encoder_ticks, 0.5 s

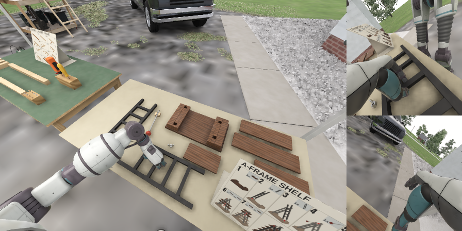R joints 67 76 -15 109 63 -94 32, 630 -573 1297, 5 -7 -100, 96 -29 7, 119, tips 21 -14 152, 30 130 154, 6 130 155. L joints 33 40 -39 113 75 -86 -75, 420 121 744, 0 0 -100, 50 86 0, 14, tips 21 -40 153, 30 -76 155, 5 -74 155. Torso joints 507. Base. Head 4 50. Camera 174 5 1472, 64 4 -77, 6 -100 0
2808,2915,1883,3285,2761,982,2415,119,21,-14,152,30,130,154,6,130,155,2421,2506,1602,3336,2903,1072,1190,14,21,-40,153,30,-76,155,5,-74,155,507,0,0,2048,2088,2618

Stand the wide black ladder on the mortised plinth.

2807,2915,1883,3285,2761,982,2415,119,21,-14,152,30,130,154,6,130,155,2426,2510,1606,3348,2909,1064,1202,0,24,-67,144,30,-58,149,6,-66,151,507,0,0,2048,2086,2619
